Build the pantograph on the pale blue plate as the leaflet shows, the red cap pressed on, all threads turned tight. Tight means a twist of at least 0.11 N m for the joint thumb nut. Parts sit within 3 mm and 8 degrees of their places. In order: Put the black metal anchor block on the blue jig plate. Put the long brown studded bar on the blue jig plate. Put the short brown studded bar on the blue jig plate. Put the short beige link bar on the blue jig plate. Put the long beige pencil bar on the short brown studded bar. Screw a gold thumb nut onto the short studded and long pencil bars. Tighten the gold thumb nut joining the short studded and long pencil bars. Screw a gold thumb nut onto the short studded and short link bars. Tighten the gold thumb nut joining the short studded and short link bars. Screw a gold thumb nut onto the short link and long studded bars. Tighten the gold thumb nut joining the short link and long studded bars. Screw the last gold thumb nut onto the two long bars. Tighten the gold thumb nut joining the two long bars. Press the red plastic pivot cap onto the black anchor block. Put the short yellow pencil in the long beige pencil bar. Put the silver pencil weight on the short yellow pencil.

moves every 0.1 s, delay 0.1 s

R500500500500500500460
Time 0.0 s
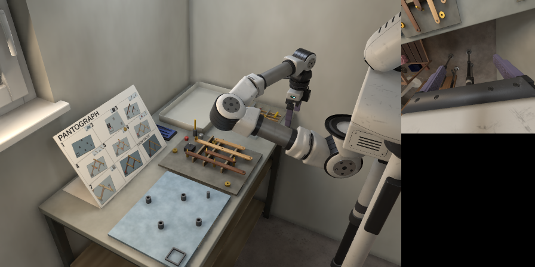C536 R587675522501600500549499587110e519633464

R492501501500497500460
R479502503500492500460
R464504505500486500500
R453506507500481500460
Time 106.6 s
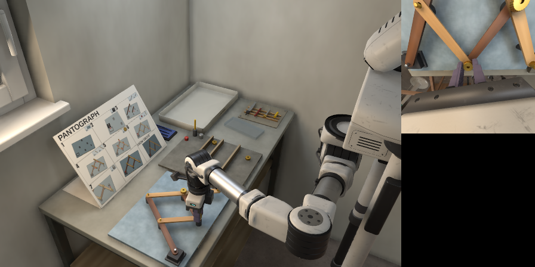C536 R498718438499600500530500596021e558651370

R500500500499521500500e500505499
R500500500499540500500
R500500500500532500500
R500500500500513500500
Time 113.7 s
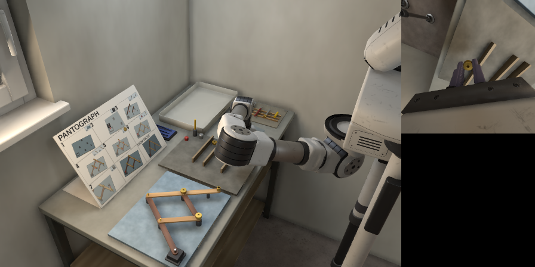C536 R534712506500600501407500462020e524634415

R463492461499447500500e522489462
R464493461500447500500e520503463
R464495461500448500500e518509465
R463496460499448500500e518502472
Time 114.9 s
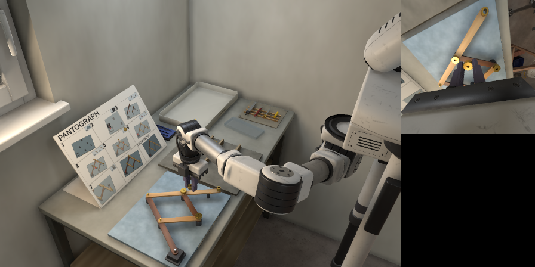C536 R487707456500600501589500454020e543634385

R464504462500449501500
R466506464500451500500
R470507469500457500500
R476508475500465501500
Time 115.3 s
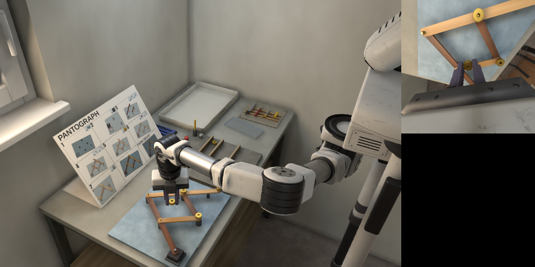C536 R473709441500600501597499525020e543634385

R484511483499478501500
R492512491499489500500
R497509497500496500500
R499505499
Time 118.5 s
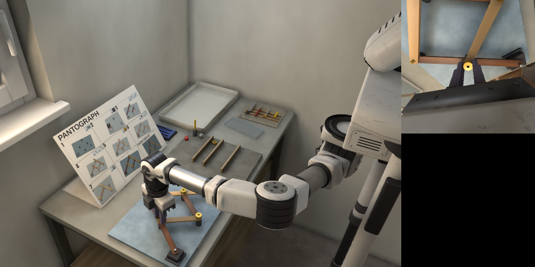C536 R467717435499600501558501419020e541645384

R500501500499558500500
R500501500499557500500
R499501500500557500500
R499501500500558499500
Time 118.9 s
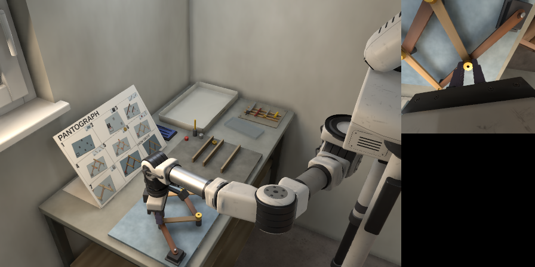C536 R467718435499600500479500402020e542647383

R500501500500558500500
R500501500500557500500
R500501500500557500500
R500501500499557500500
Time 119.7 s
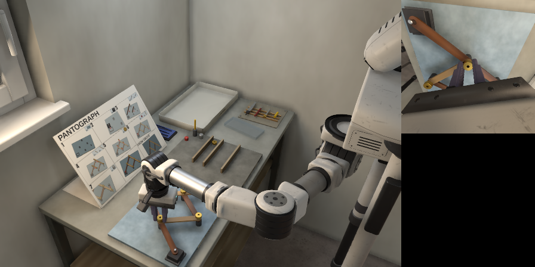C536 R467718435499600501408499539020e542652382

R500501500499558500500
R500501500499558500500
R500501500500557500500e499506500
R500501500500556499510
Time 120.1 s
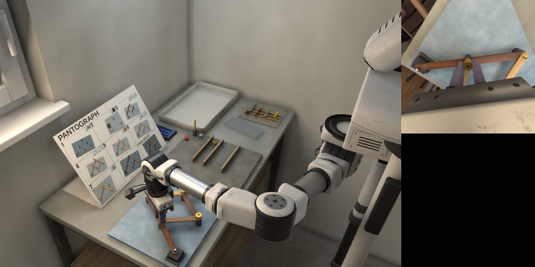C536 R467718435499600500467499594020e542653382

R500501500499553500508
R500501500499542500500
R500501500500508500500
R499501500500471500500
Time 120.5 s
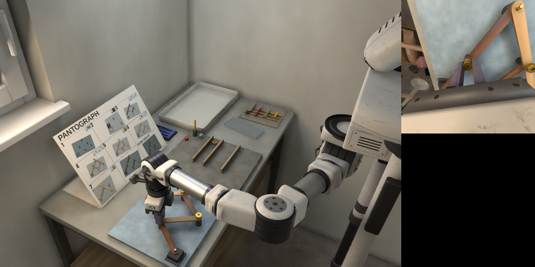C536 R467718435499600500531500595029e541654382

R500499500500450500500
R500499500500444500500
R500500500500442500500e500500500
R500501500500442500500
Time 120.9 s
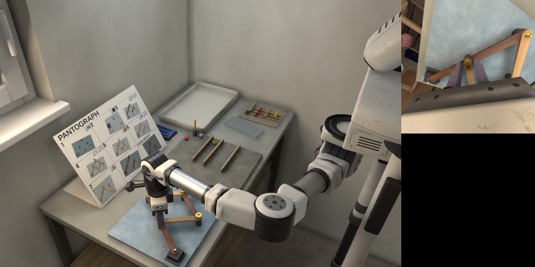C536 R467718435499600500462500593028e541653382

R500500500500442500500
R500500500500442500500
R500500500501442501500
R500500500501442501500
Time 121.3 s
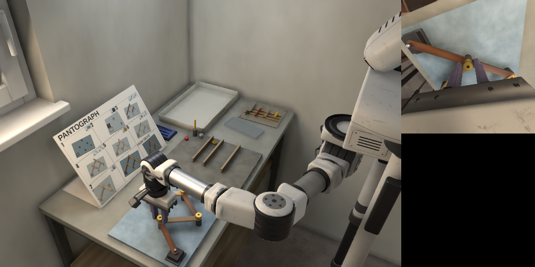C536 R467718435500600500410500544028e541652383

R500500499500442500500
R500500500500442500500
R500500500500442500500
R500500500500442500500
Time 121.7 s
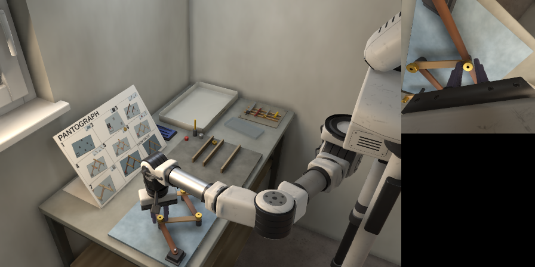C536 R467718435499600500412499453028e541650383

R500500500500442500500
R500500500500442501500
R500500500500442501500
R500500500501442500500
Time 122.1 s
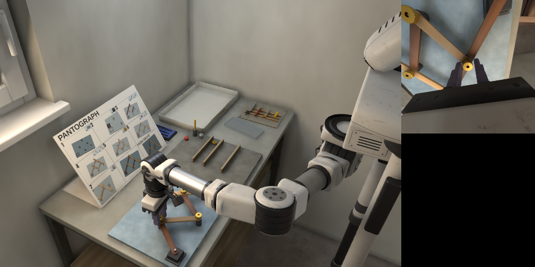C536 R467718435499600500466500406028e541648383

R500500500501442500500
R500500500500442500500
R500500500500442500500e500496501
R500500500500442500500
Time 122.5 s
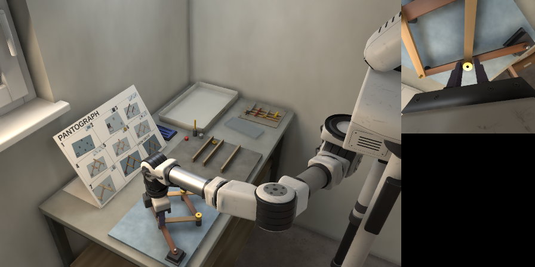C536 R467718435499600500556501417028e541645384

R500500500500442500500
R500500500500443500492
R500500500500447500500
R500500500500458500500
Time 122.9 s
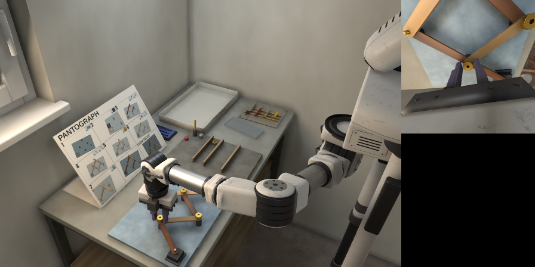C536 R467718434499600500599501484027e541642385

R500500500500492500492
R500500500500529500500
R500500500500550500500
R500500500500556500504
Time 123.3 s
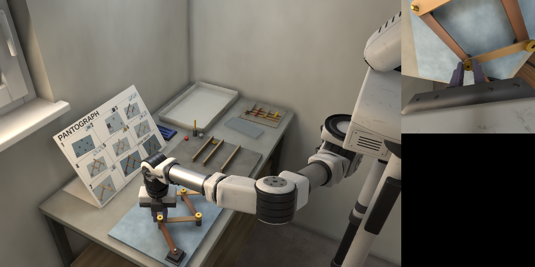C536 R467718435499600501598501480020e541643384

R500499500500558500500
R500499500500558500500
R500500500500558500500
R500500500500558500500
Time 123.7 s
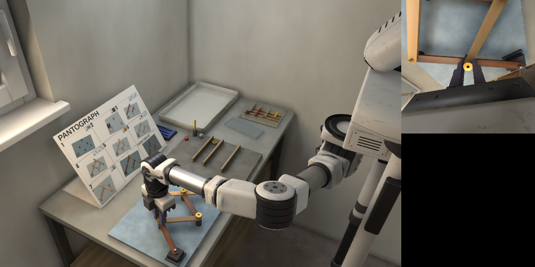C536 R467718435499600501552501415020e541645384

R500500500500558500500
R500499500499558500500e500510498
R500499500499558500500
R500500500500558500500
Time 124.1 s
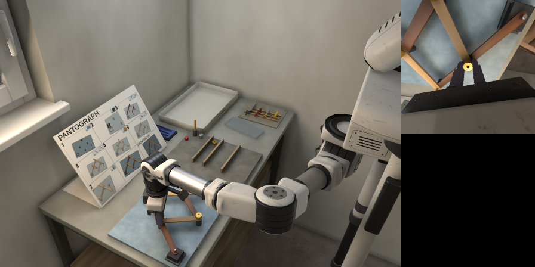C536 R467718435499600500472500404020e541649383

R500500500500558500500
R500500500500558500500
R500500500500558500500
R500500500500558500500
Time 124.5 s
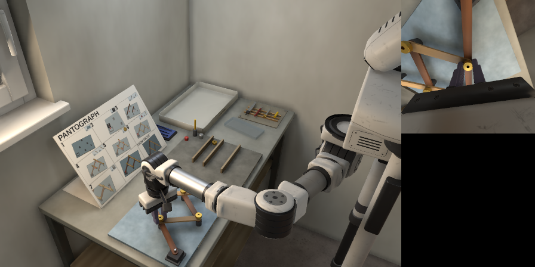C536 R467718435499600500415499448020e541651382

R500499500500558500500
R500499500500558500500
R500499500499558500500
R500500500499558500500
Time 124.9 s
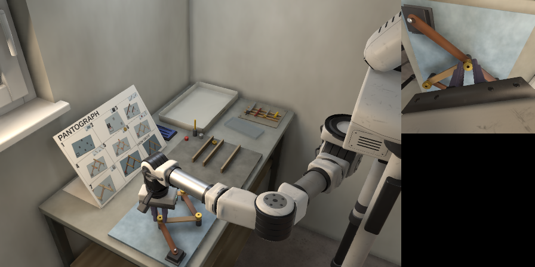C536 R467718435499600501407499538020e542652382

R499500500500558500500
R499500500500558500500
R500499500500558500500
R500499500499557500510
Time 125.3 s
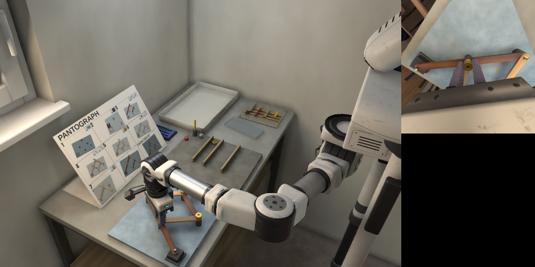C536 R467718435499600501456499590020e541653382

R500500500499553500508
R500500500500546500500
R499500500500528500500
R500500500500511500500
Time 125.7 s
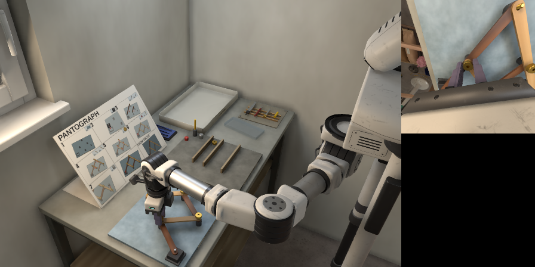C536 R467718435499600500530500596030e541654382

R500500500
hold
hold
hold
R500500500500479500500
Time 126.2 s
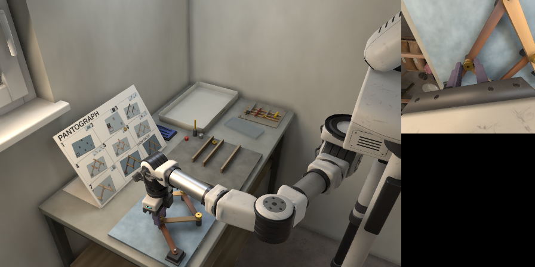C536 R467718435499600500539500592028e541654382

R500500500500459500500e500501500
R500500500500447500500
R500500500500444500500
R500500500500442500500
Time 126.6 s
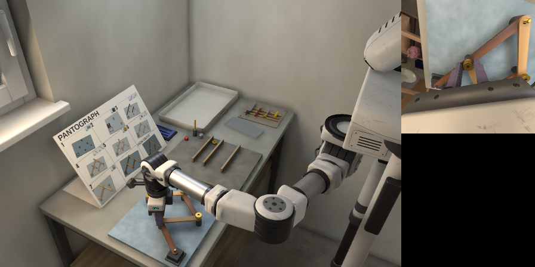C536 R467718435500600500492500600028e541654382

R500500500500442501500
R500500500500442501500
R500500500501442500500
R500500500501442500500
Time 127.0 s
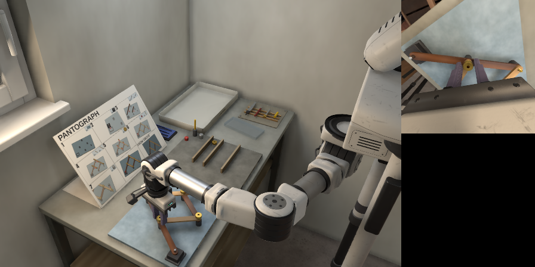C536 R467718434499600500415499553028e541652382

R500500500500442500500
R500500500500442500500
R500500500500442500500
R500500500500442501500e500499500
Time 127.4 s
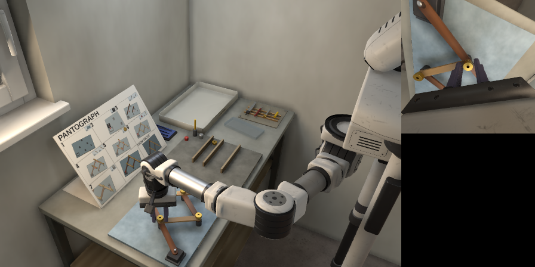C536 R467718435500600500402500482028e541651383

R500500501500442501500
R500500500501442500500
R500500500501442500500
R500500500500442500500
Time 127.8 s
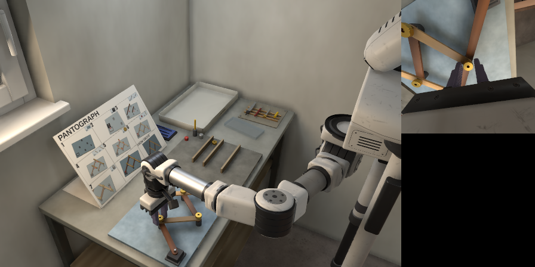C536 R467718435500600501456500410028e541649383

R501500500500442500500
R500500500500442500500
R500500500500442500500
R500500500500443500500
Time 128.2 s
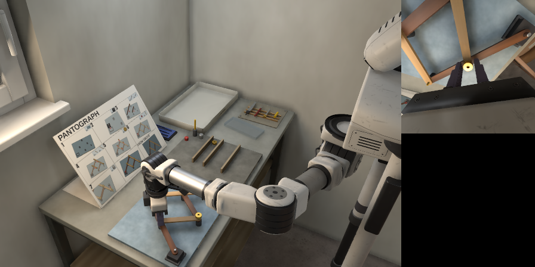C536 R467718435500600501537501407028e541646384

R500500500500443500500
R500500500500442500500
R500500500500442500492
R500500500500447500500
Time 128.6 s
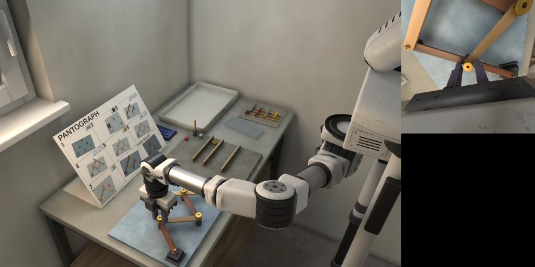C536 R467718434499600501594501465028e541643384

R500500500500458500500
R500500500500492500500e501501499
R500500500500528500492
R500500500500550500500
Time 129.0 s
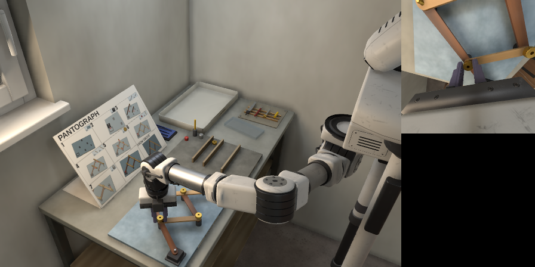C536 R467718435499600501600501499021e541643384

R500500500500557500500
R500500500500558500500
R500500500500558500500
R500500500500558500500
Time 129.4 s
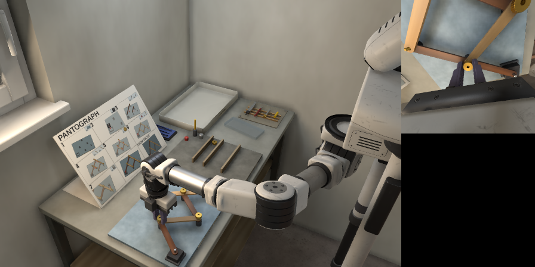C536 R467718435500600501569501427021e541645384

R500500500500558500500
R500500500500558500500
R500500500500558500500
R500499500500558500500
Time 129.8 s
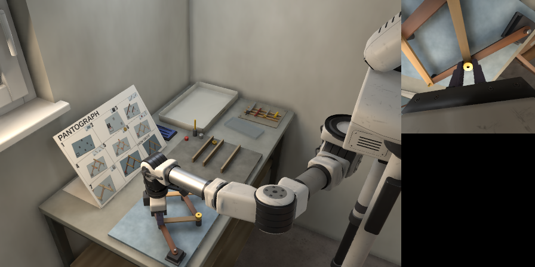C536 R467718435499600501502501400021e541647383

R500499500500558500500
R500500500500558500500
R500500500500558500500
R500499500500558500500
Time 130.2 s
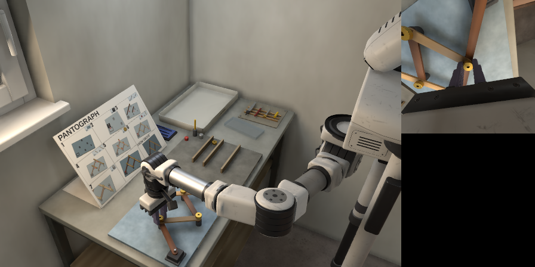C536 R467718435499600501421500439021e541650383

R500499500500558500500
R500500500500558500500
R500500500499558500500
R500500500499558500500e499507500
